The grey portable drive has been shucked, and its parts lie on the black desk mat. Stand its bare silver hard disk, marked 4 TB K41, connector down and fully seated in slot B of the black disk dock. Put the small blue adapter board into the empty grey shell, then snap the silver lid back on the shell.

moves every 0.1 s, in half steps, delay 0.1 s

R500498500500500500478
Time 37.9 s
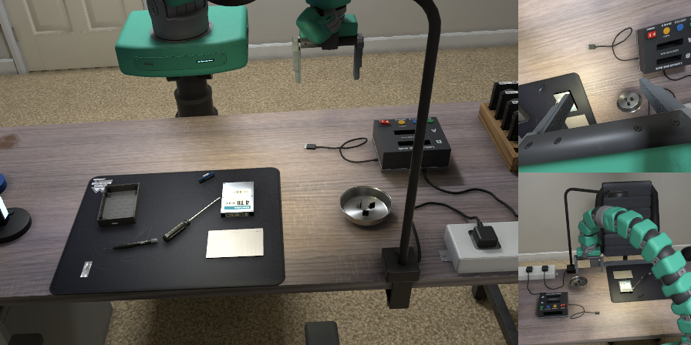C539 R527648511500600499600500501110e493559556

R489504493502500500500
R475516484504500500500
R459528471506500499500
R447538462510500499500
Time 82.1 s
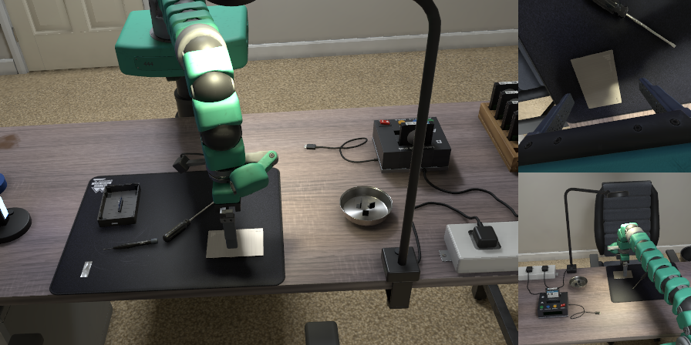C539 R476692449500600500498500600108e461619507

hold
hold
hold
hold
R500510498
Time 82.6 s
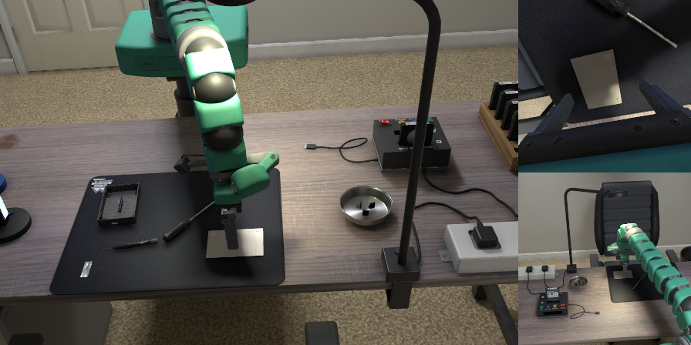C539 R476693449500600500498500600108e461620507

R500526496500502498500
R500534498
R498530502500502500500
R500524502
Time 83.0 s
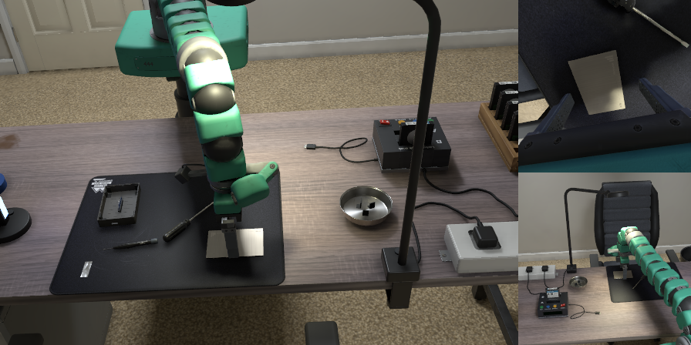C539 R476698448500600500499500600108e461625506

R500516500
R500508500
hold
hold
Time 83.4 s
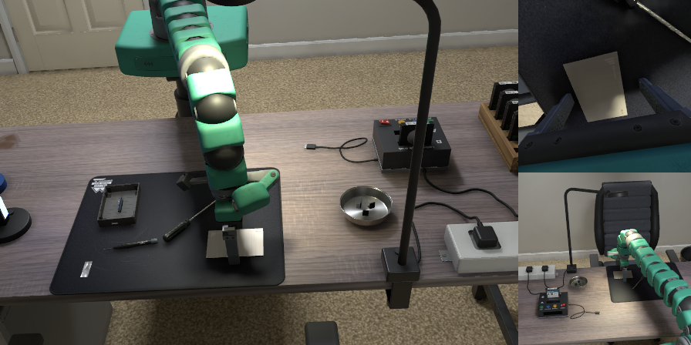C539 R476702448500600500499500600108e461628506

R500496502500500500460
R500498502500500500460
R500498500500500500460
R500498500500500500460
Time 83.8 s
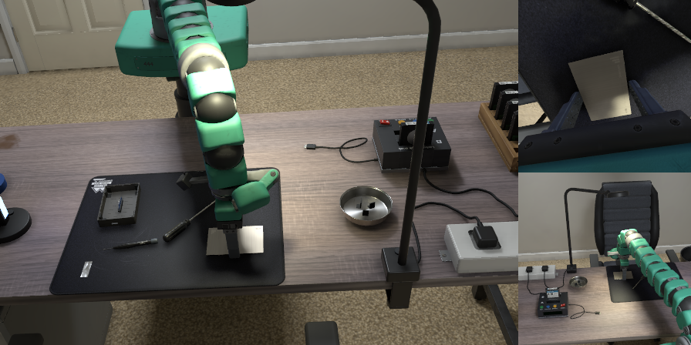C539 R476702448500600500499500600075e461628506

R500500500500500500490
R500500500498500500460
R500500500498500500460
R500500502500500500460
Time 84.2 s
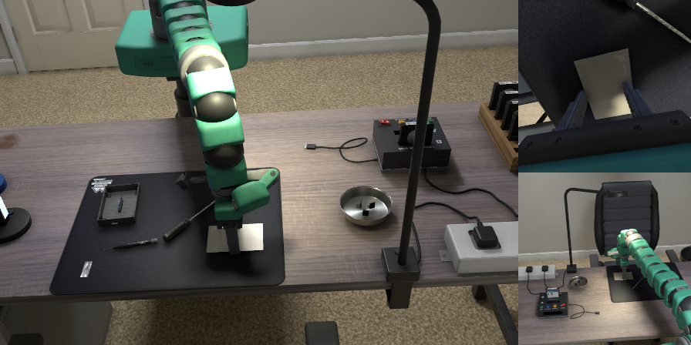C539 R476701449500600500499500600043e461629506

R502500502500500500472
hold
hold
R500492502
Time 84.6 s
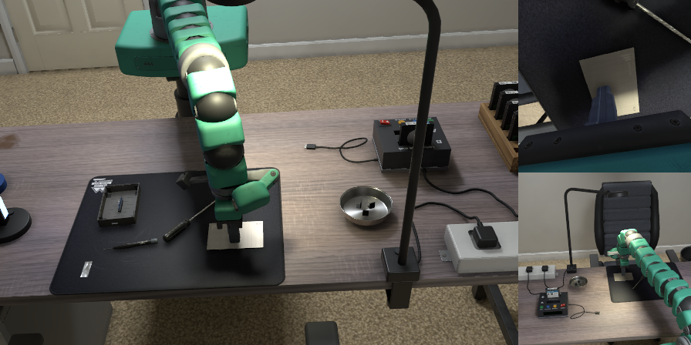C539 R476701448500600500499500600000e461628506

R500484502500500500540
R501484506500500500540e504476504
R501492512500502500540e507460507
R501494516500502500540e505458510
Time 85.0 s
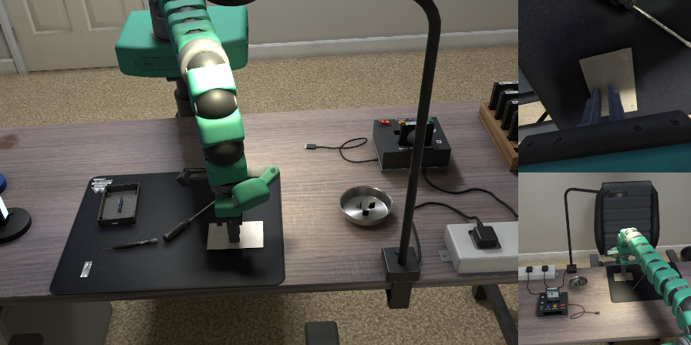C539 R476700449500600500500500600028e461625507

R501492516500500500540e503466508
R503496512500500500540e502480506
hold
R500500500
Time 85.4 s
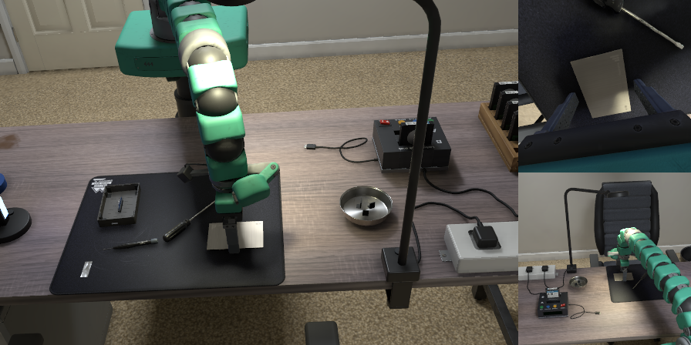C539 R476700452500600500500500600092e462617508

R498508500
R500508500
R500506500
hold
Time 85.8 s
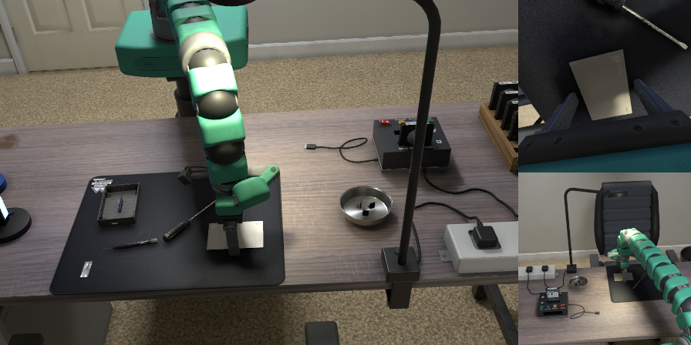C539 R476702452500600500500500600092e462618508

R500498500500500500460
R500496500500500500460
R500496502500500500460
R500498502500500500460
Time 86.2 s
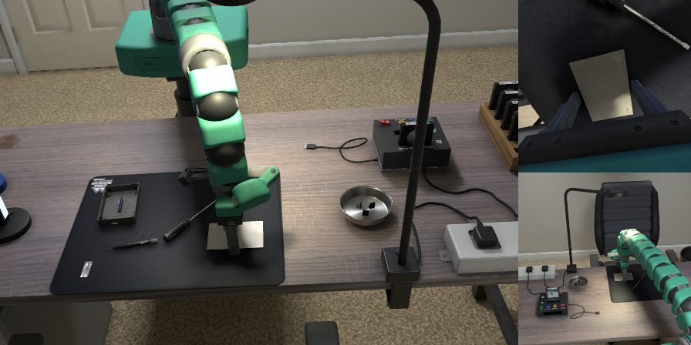C539 R476702452500600500500500600075e462619508

R500498500500500500490
R500498500500500500490
R500498500500500500490
hold
hold
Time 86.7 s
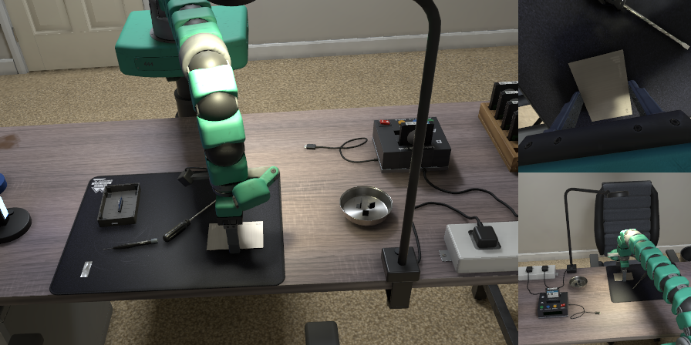C539 R476702452500600500500500600075e462619508

hold
hold
R498474502
R492452505
R479440510500510500500
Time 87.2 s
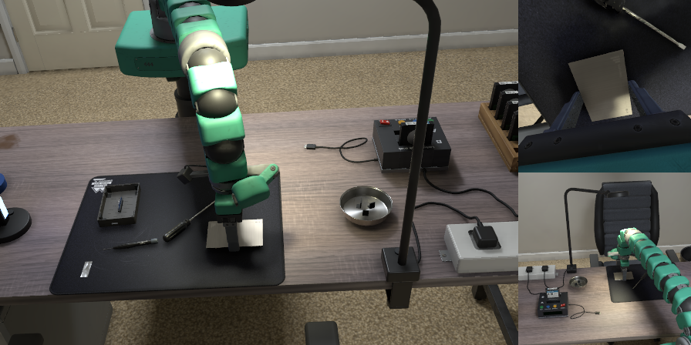C539 R476699452500600500500500600075e462618508

R465446515500520500500
R454466520502528500500
R448484522502536500500
R448498522502538500500
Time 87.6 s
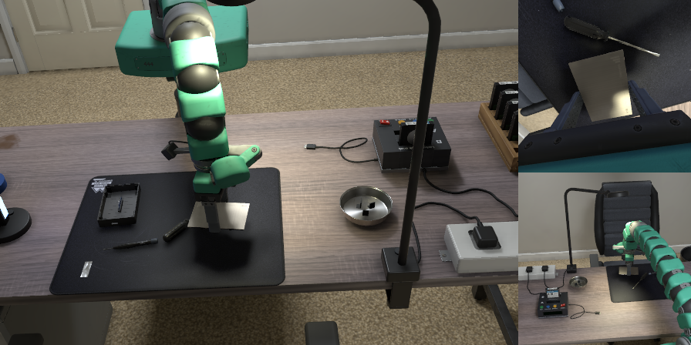C539 R467690455500600500517500599075e457605511

R448494520500536502500
R444496521500536502500
R446498523502538500500
R446494521500538500500
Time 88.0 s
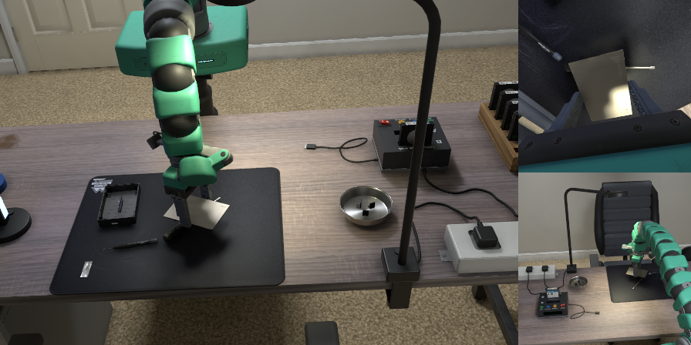C539 R456691460500600500544500590075e450598513

R448496520500536502500
R448498524502536502500
R446496521502536500500
R446494521500536500500
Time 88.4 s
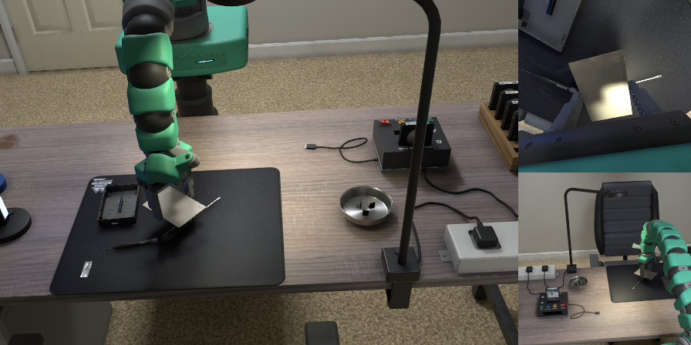C539 R444691464500600500568500573075e442594516

R446496523500536502500
R446496523502538500500
R446498521502538500500
R448498520500536502500
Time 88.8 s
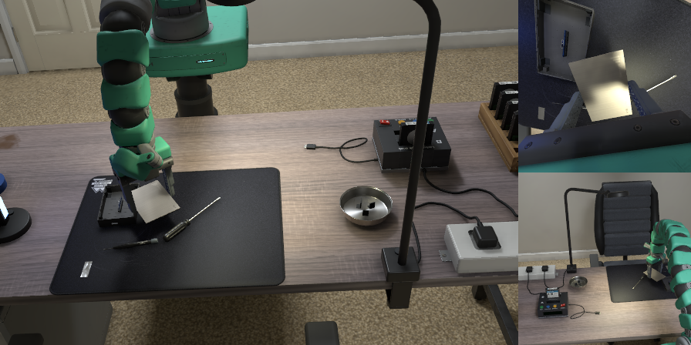C539 R432690468501600500586499551075e432591518

R450498522500536502500
R448496522500536500500
R450494520500534500500
R457494518502528500500
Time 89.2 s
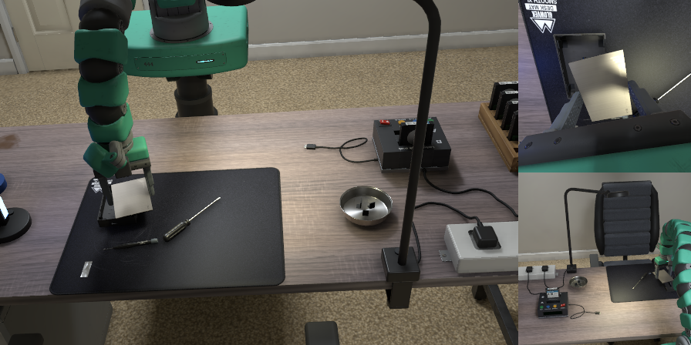C539 R420690473501600500597499526075e423589521

R465498515502524500500
R473498512500518502500
R483498509500512502500
R492498505
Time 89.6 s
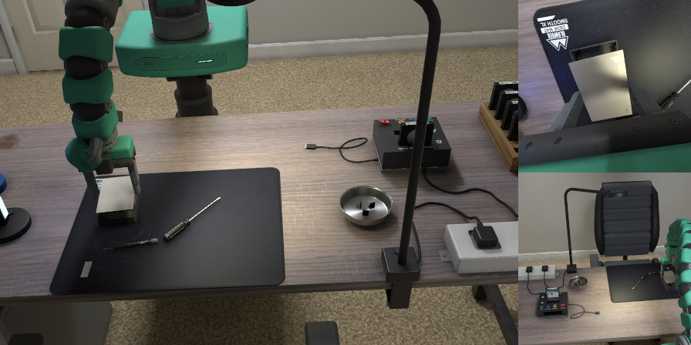C539 R413690475500600500600500509075e417587523

R496498502
R500498502500500500500
R500498502
R500498502
R499508508
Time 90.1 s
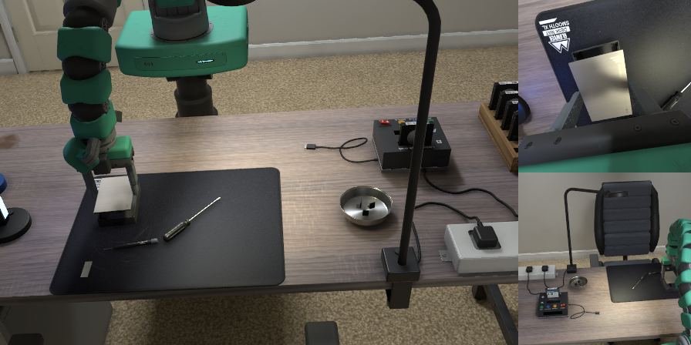C539 R413690475500600500600500508075e417588523

R497520514
R497522514
R499518508
R500514504
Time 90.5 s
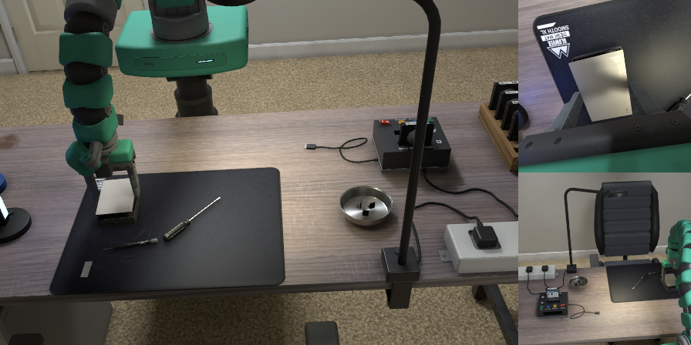C539 R412694478500600500600500508075e416589523

R500512502500500500511
hold
hold
hold
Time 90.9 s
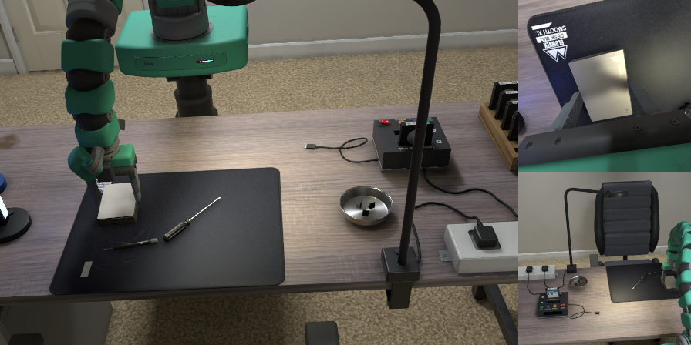C539 R412697478500600500600500508083e416591523

hold
R500494500
R500490500
R500486502
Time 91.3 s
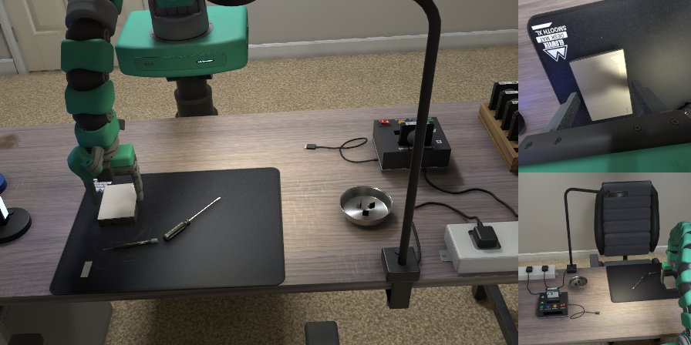C539 R412697478500600500600500508086e416591523

R500486504500500500460
R500490502500500500460
R500494502500500500460
R500498502500500500460
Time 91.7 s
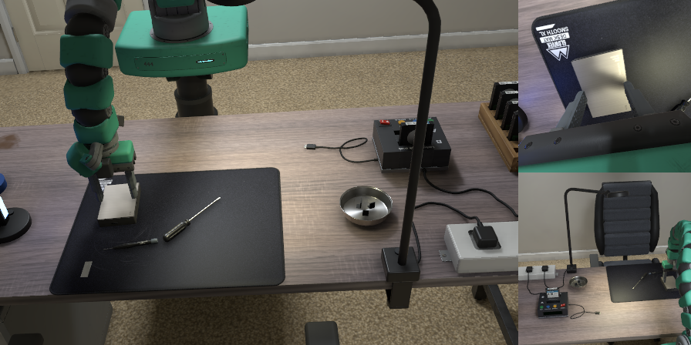C539 R412695478500600500600500508048e416589523

R500502502500500500460
R500504502500500500460
R500500502500500500460
hold
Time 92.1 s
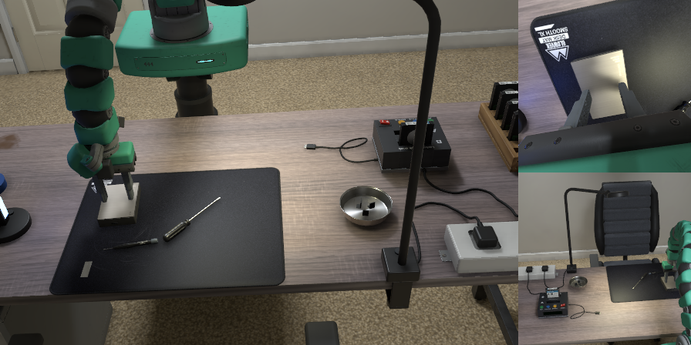C539 R412696478500600500600500508046e416590523

hold
R500498500500500500463
hold
hold
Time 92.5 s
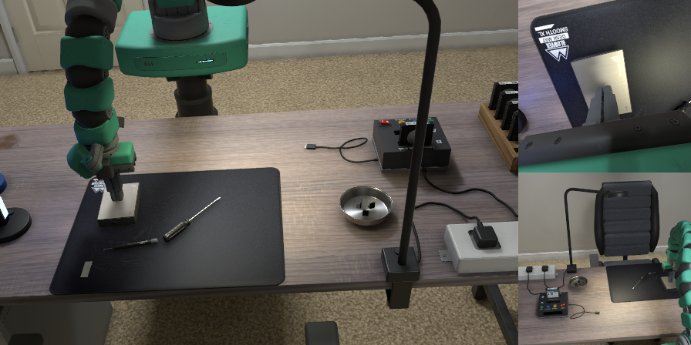C539 R412696478500600500600500508002e416590523

hold
R500498502
R500508502
R500516500
R500518500
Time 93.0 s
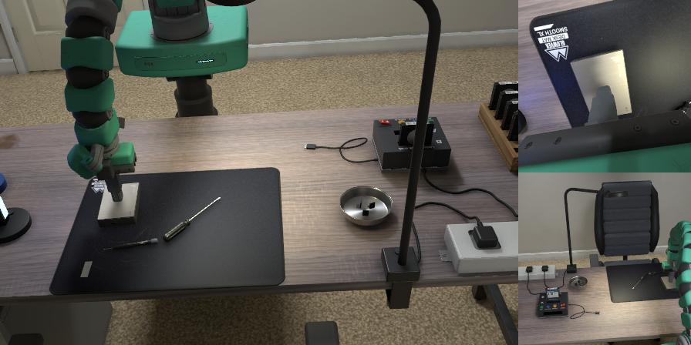C539 R412697478500600500600500508000e416591523

R500518500
hold
hold
hold
R500520500
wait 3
R500498502
R502474504500500500540
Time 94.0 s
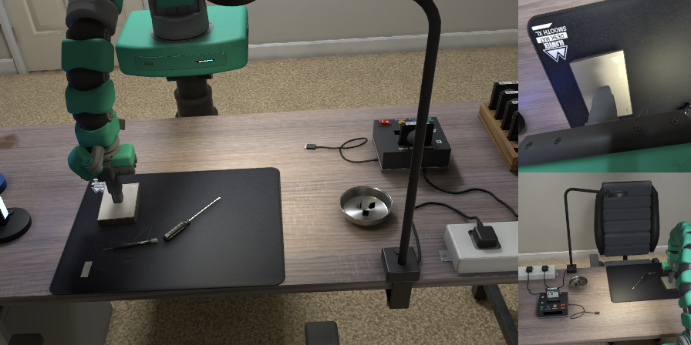C539 R412697478500600500600500508000e416591523

R503444512500500500540
R502424522500500500540
R502426524500500500540
R504434524502500498540
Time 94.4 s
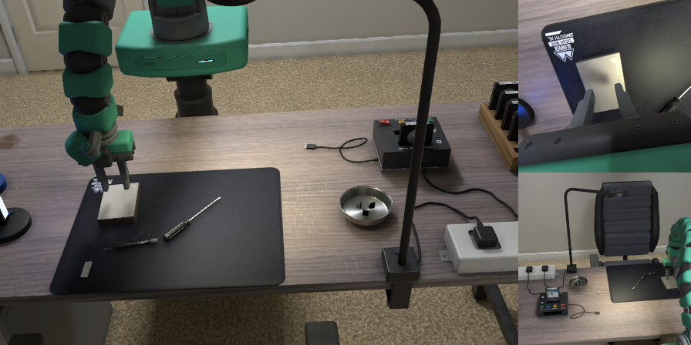C539 R413688480500600500600500508040e415583527

R503450518502500498540
R501462510500500500530
R500478504
hold
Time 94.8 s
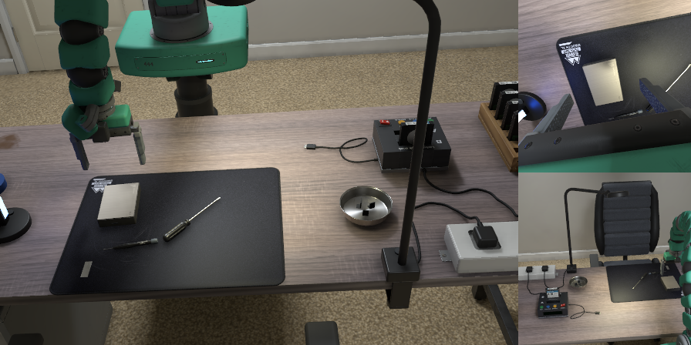C539 R413677484500600499600500508110e415574532

hold
R500496502
hold
hold
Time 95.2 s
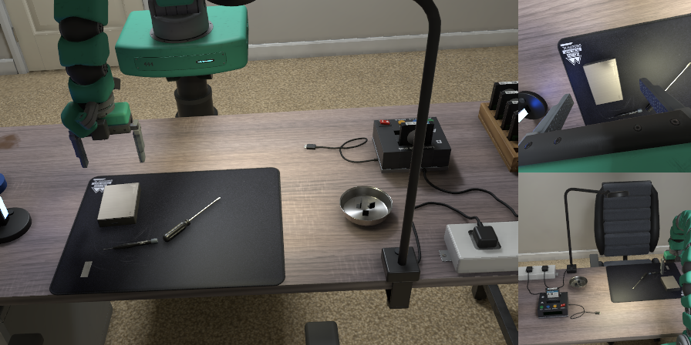C539 R413676484500600500600500508110e415573533

hold
hold
hold
hold
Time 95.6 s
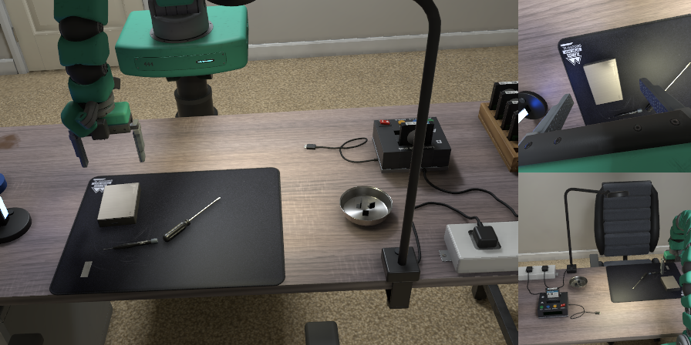C539 R413676485500600500600500508110e415573533

hold
hold
hold
hold
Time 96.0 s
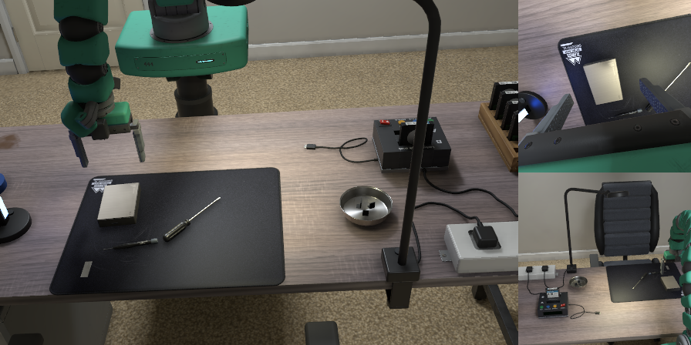C539 R413676484500600500600500508110e415573533

done
